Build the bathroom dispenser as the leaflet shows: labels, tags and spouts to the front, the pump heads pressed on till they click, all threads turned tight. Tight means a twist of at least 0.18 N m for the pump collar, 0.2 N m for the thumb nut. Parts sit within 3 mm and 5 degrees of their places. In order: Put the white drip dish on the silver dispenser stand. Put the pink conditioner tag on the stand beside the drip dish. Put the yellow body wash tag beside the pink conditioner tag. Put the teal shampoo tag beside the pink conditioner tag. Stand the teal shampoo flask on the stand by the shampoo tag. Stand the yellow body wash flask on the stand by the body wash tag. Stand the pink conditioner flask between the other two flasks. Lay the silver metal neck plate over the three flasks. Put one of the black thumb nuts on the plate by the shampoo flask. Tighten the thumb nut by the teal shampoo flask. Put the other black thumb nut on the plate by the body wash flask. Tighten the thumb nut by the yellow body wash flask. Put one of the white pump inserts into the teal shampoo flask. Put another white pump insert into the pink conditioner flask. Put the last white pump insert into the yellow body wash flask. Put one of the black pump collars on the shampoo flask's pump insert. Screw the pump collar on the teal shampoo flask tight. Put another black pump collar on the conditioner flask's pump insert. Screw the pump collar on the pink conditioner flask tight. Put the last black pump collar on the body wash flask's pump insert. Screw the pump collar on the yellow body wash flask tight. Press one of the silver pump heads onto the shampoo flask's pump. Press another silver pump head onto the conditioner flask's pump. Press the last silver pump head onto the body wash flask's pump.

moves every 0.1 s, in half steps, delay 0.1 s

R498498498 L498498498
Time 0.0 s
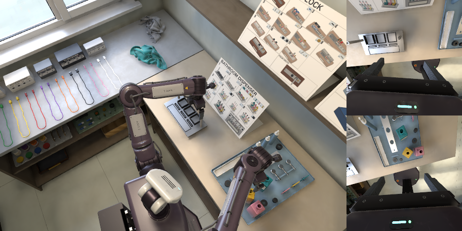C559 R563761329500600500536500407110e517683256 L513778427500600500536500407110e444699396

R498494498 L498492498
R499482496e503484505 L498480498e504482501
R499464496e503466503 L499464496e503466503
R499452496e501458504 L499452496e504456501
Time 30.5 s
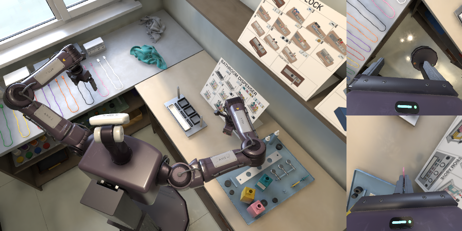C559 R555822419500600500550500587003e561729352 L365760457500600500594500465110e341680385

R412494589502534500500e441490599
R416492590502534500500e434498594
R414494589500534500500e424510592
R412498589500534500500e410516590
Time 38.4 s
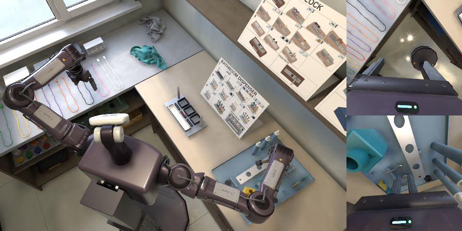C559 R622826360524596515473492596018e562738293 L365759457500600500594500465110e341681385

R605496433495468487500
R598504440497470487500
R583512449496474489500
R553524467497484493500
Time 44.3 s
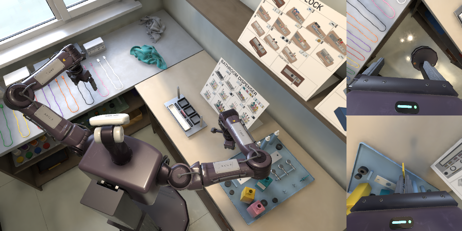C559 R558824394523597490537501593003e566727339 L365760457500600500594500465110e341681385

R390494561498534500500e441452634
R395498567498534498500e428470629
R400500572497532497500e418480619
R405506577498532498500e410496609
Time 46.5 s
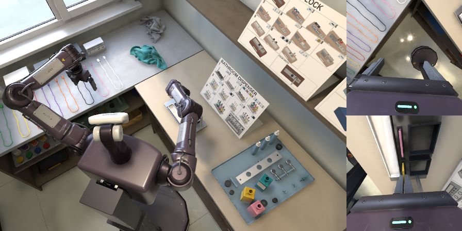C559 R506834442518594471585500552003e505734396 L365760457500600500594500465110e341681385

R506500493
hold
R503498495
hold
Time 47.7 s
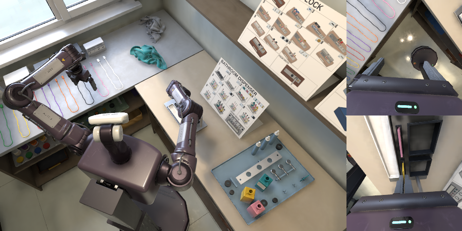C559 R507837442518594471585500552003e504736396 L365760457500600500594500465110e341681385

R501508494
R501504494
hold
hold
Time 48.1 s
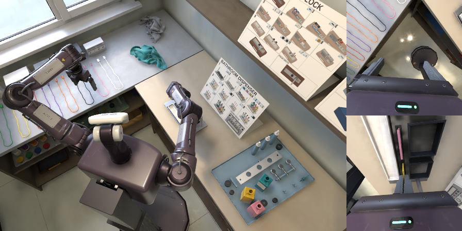C559 R507838442518594471585500552003e504737396 L365760457500600500594500465110e341681385

R501504496
R501508496
R501508496
R503504497
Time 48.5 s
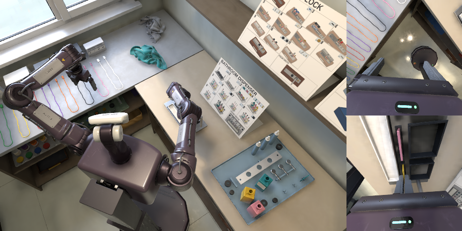C559 R507840442518594471585500552003e504738396 L365760457500600500594500465110e341681385

hold
R501500494
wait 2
R501500496500500500511
hold
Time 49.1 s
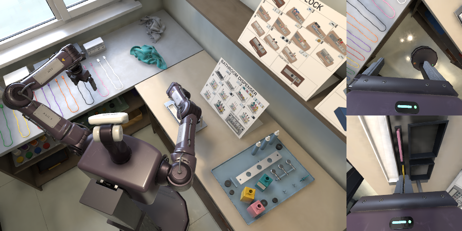C559 R507840442518594471585500552003e503738396 L365760457500600500594500465110e341681385

hold
hold
hold
hold
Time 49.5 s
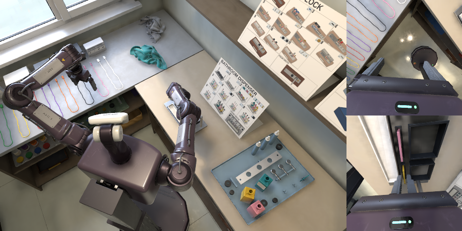C559 R506840442518594471585500552014e503739396 L365760457500600500594500465110e341681385

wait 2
R503482495
R503464495502500500500
R503454497511500507500
R498452500521500515500
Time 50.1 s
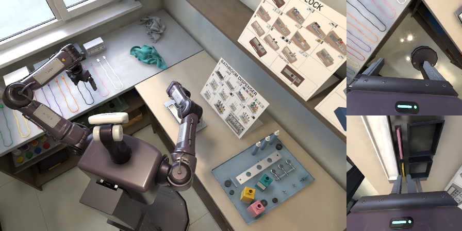C559 R507836442517595472585500552014e510732395 L365760458500600500594500465110e341681385

R497460503527500518500
R497470503529500519500
R495480503523500515500
R495484503516500510500
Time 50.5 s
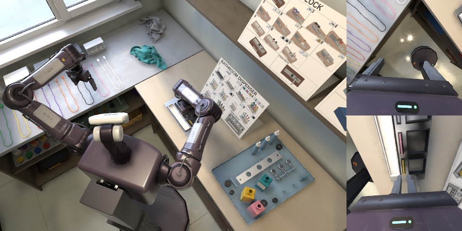C559 R506828443505600492585500552014e530723386 L365759457500600500594500465110e341681385

R496490501511500507500
R498494500507500506500
Re500492498
R503496497
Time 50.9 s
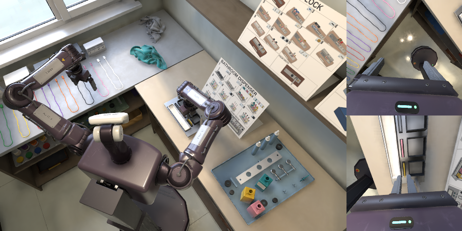C559 R505826444500600500585500552014e534722384 L365760457500600500594500465110e341681385

hold
hold
R500500498
hold
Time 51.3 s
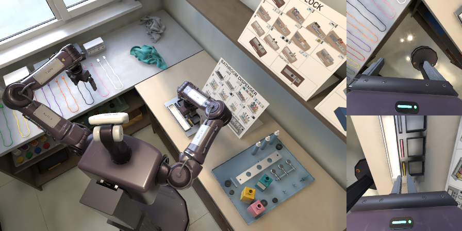C559 R505826444500600500585500552014e533721384 L365760457500600500594500465110e341681385

B500499501
B504493511
B510483527
B516473544
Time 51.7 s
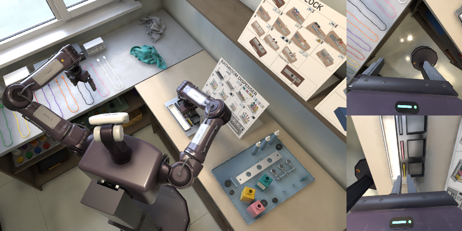C559 R504825447501600500583500556014e535721388 L363760455500600500595500469110e343681382

B519467553
B520466555
B517470548
B512479535
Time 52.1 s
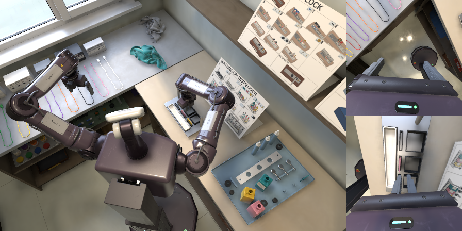C559 R501826461500600500573500568014e540721407 L361759446500600500599500484110e351681370

B506491517
hold
R497496495502500500500
hold
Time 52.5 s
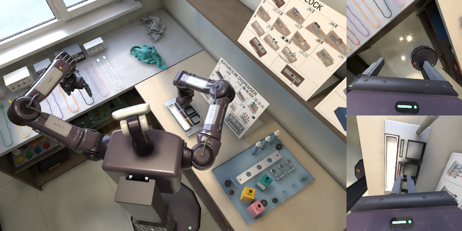C559 R498826463500600500571500570014e540721410 L359760444500600500599500487110e352681368

hold
hold
hold
hold
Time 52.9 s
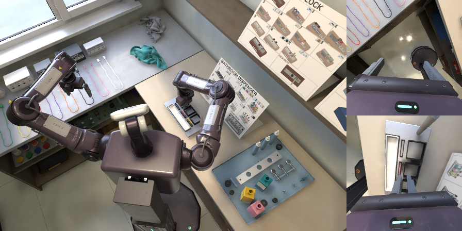C559 R499826463500600500571500570014e541721410 L359760444500600500599500487110e352681368

hold
hold
R504486491500502500500
R509474477500504500504
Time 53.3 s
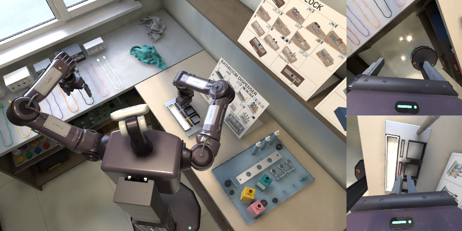C559 R499825462500600500572500570014e541720410 L359760444500600500599500487110e352681368

R519476445500512500500
R529486408500520500500
R538492387500524500500e578490454
R539492382500524500500e577492448
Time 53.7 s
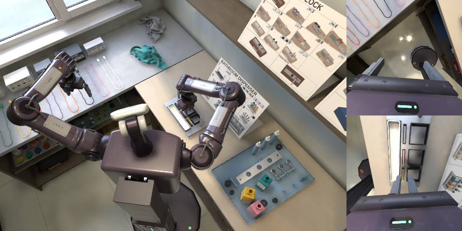C559 R504821445500600501580499560018e555717402 L359760444500600500599500487110e352681368

R539494380500526500500e574500443
R543496383500528502500e572504436
R554498385498528502500e572508426
R568498390498530500500e573516412
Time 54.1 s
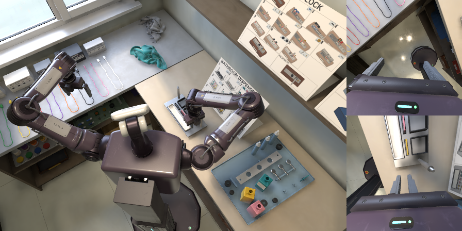C559 R514820418500600501591500542018e572718386 L359760444500600500599500487110e352680368

R580500401498532500500e576524390
R590502411498532500500e573534369
R597504423500532500500e558548351
R602506437500532500500
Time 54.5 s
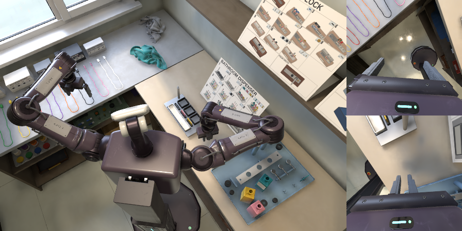C559 R533820399499600501598500518018e588726356 L359760444500600500599500487110e353681368

R608508448498532500500
R615510454498532500500e495568357
R621510455498532500500e481532377
R625510454498532498500e475502402
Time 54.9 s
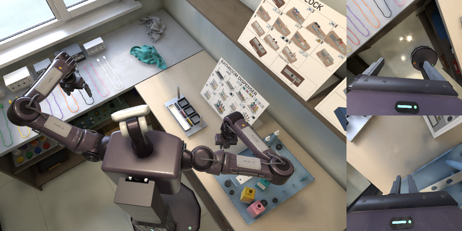C559 R557822388498600501600502493018e587740322 L360759444500600500599500487110e352681368

R622508458498532498500e478482425
R619508461500532498500e483464447
R619508461500532498500e485454466 Le502500502
R620508459500532498500e489454483
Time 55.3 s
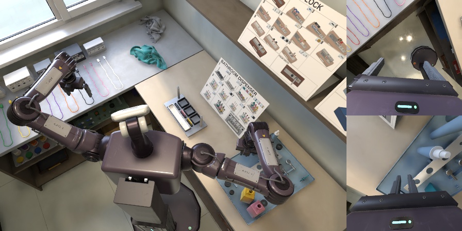C559 R584825378499600500595501468018e582734308 L359760444500600500599500487110e353681369

R620506459500532498500e494468492
R617506461500532498500e498488500
R618508459500534500500e503500505
R618508459500532500500e509504516
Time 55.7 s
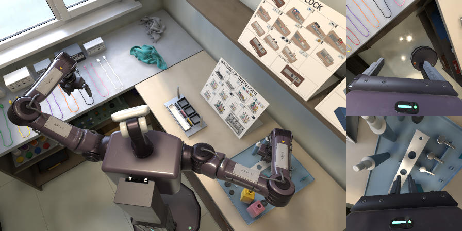C559 R611826369499600500584501445018e581730307 L360759444500600500599500487110e353681369

R616508458500532498500e512506527
R615508460500532498500e516508536
R615508460500532498500e519514551
R615508460498532498500
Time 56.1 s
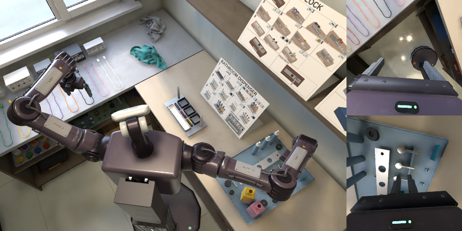C559 R637829359499600501567501426018e585731315 L360759444500600500599500487110e353680369

R600506465498528500500
R585504470500524500500
R564512478500518498500
R540522486498512498500
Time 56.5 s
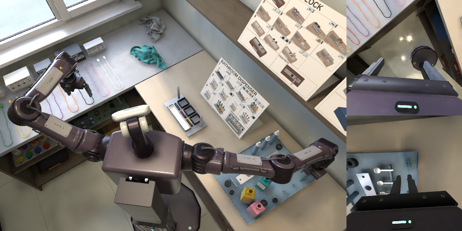C559 R657831352499600501552501415018e589737333 L360759444500600500599500487110e353681369

R518524492
R505520495
R499514496
R498508498
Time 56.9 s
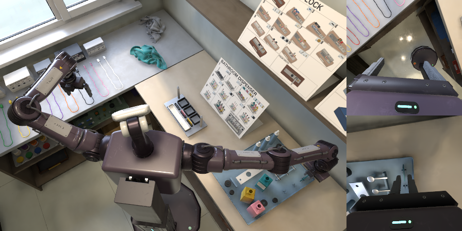C559 R660836351499600500550500414018e589740339 L360759444500600500599500487110e353681368

R498502500
hold
hold
hold
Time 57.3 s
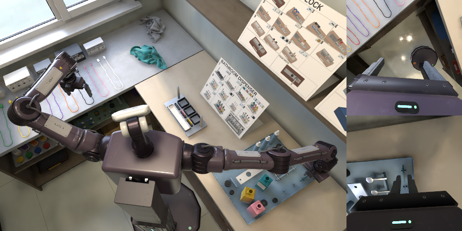C559 R660836352500600500550500414018e589740339 L360759444500600500599500487110e353681368

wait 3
R494498501
hold
R496496499
hold
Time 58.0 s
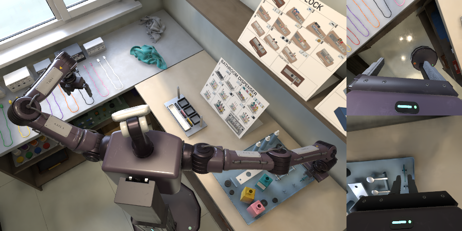C559 R659836352500600500551500414018e590740338 L360759444500600500599500487110e353681368

R497498497
hold
hold
hold
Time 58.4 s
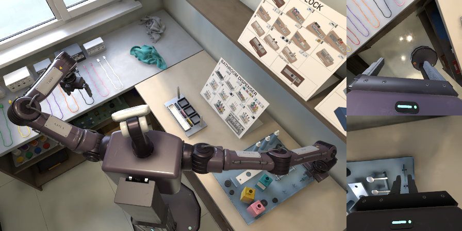C559 R659836352500600500550500414018e589740338 L360759444500600500599500487110e353681368

hold
R498512498
R500528498500502498500
R500528500
R498520500
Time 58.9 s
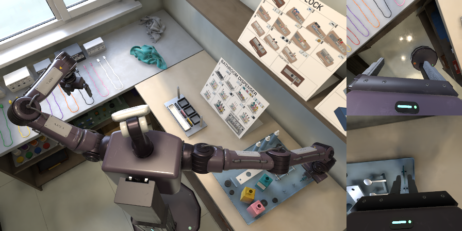C559 R659841352500600500550500413018e589741339 L360759444500600500599500487110e353681368

R498512500
R498506498
hold
hold
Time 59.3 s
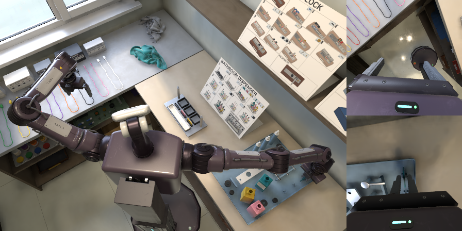C559 R659843352500600500550500413018e589742340 L360759444500600500599500487110e353681368

R498498500502500500482
hold
hold
hold
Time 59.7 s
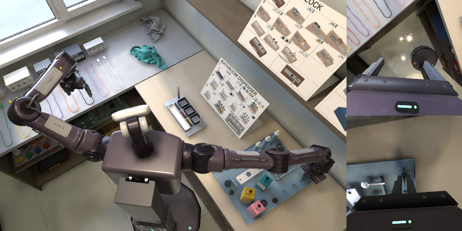C559 R660843352500600501550501413004e589742340 L360759444500600500599500487110e353681368

hold
hold
R498480498
R494460499500498500500
R474436506500486500500
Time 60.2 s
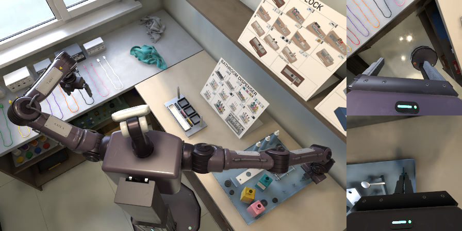C559 R660841352500600501550500413003e589740338 L360759444500600500599500487110e353681368

R449422515500470500500
R425442522500452500500
R409472531500442500500
R399488537500434502500
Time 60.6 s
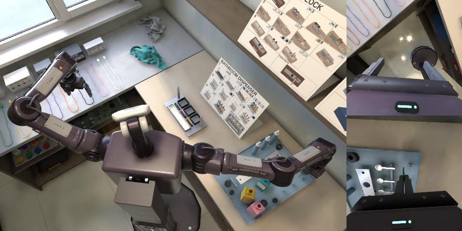C559 R647828356501600501572500431003e586731319 L360759443500600500599500487110e353681368

R388492542500426502500
R377494546500422500500
R373492545500420500500
R375492544500418502500
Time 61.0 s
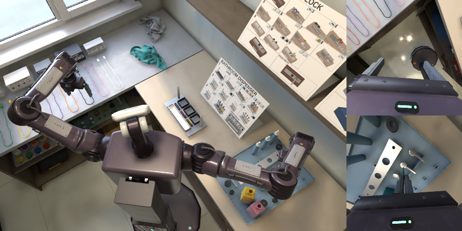C559 R622827367501600500598499481003e583726311 L360759444500600500599500487110e353681369

R375492544500420502500
R375494544500420500500e503504505
R375494544500420500500e508510518
R377492544500420502500e514512530
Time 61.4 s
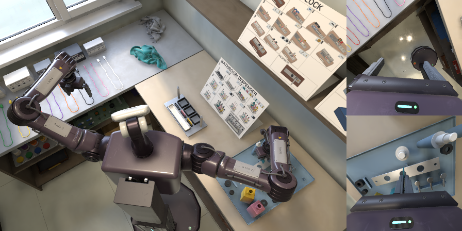C559 R595825377501600500590499543003e583726312 L360759444500600500599500487110e353680369

R377492544500420502500
R377492546500420500500
R377494544500420500500
R377494544500420502500
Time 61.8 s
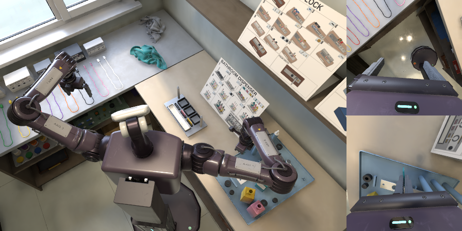C559 R567823388501600500548500588003e588731324 L359759444500600500599500487110e353681369

R377492544500420502500
R382492543500422500500
R388494542500426500500e493530630
R390494543500428500500e479504639
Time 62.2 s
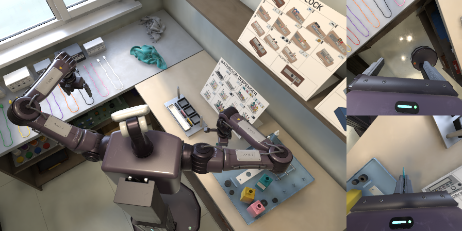C559 R541822399500600500488500599003e589740351 L360760444500600500599500487110e353681368

R392494554502424500500e461480647
R392498562500420500500e442464651
R395500575500418500500e423448643
R403502585500418502500e409438623
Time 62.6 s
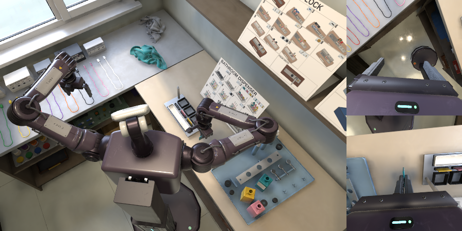C559 R517822412500600500433501574003e576732384 L359760444500600500599500487110e352680368

R417506596502422502500e402450601
R429508605502424500500e406476581
R440510612502426500500e409494568
R449514616502430502500e407500557
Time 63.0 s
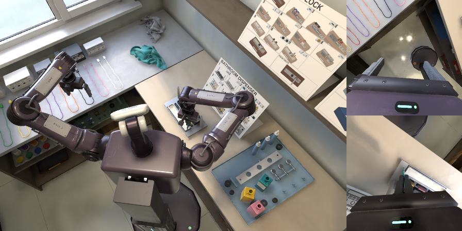C559 R499823435501600500403501523003e555725404 L359760444500600500599500487110e352681368

R455516619502432502500e403502550
R459516618502434502500e396514544
R462516613502440502500e389522537
R468518597502446500500e391528527
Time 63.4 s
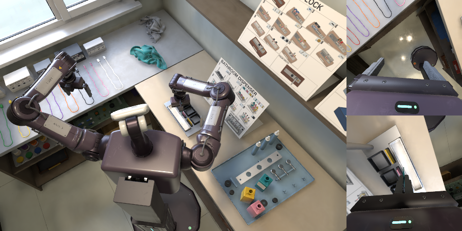C559 R490827463500600499404500471003e533727414 L359760444500600500599500487110e352681368

R479522567502462500500
R488528536502478502500
R497526514
R502520500
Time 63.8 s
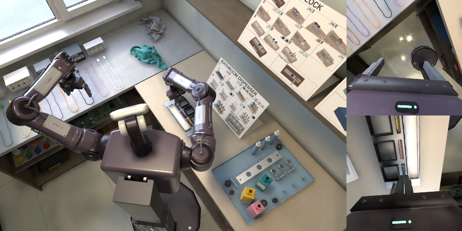C559 R485832476500600500415500448003e520732416 L359760444500600500599500487110e352681368

R503514495500500500500
R503508495
hold
hold
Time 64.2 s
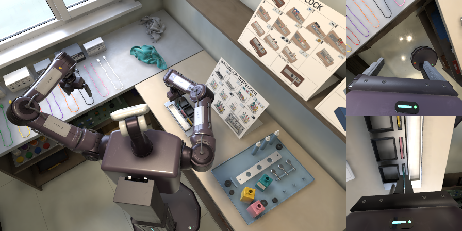C559 R485835476500600500415500448003e519734416 L359760444500600500599500487110e352681368

hold
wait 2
R503498497
R507498495
hold
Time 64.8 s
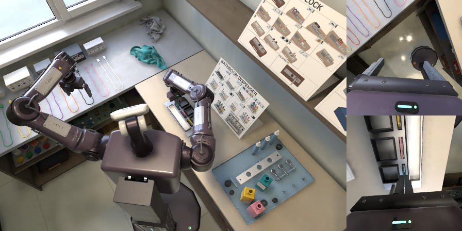C559 R486835476500600500415500448003e520734416 L359760444500600500599500487110e352681368

hold
hold
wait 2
R500508498
R498514498
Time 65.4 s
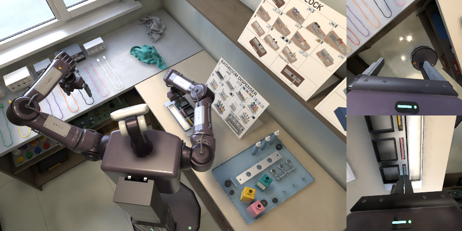C559 R486836476500600500415500448003e519734416 L359760444500600500599500487110e352681368

R499516496
R501512496
R503508497
R502504498
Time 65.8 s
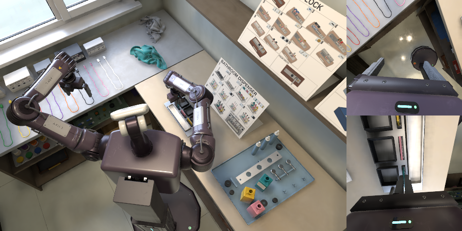C559 R486839476500600500415500448003e518736416 L359760444500600500599500487110e352681368

hold
R501498496
hold
hold
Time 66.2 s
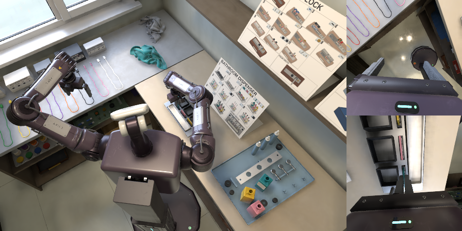C559 R486839476500600500415500448003e518736416 L359760444500600500599500487110e352681368

R503504497
R503508497500498500500
R501508496
R501504496
hold
